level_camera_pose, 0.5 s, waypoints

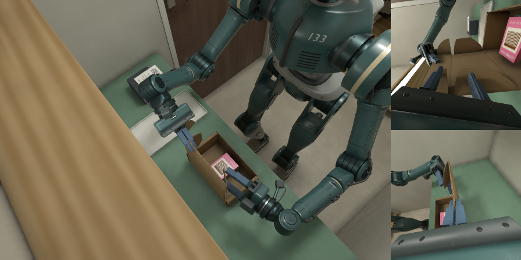R -92 775 322, 49 58 -66, -79 -2 -61, 2. L 11 850 245, -77 0 64, -21 95 -25, 60. Base. Camera 1060, -9 90 44, 99 10 0
R477694330549558434421498439002 L503712311423500564479595475060 B500500500

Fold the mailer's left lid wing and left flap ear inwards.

R478694330549557434421498439000 L498713310421500561469586460060
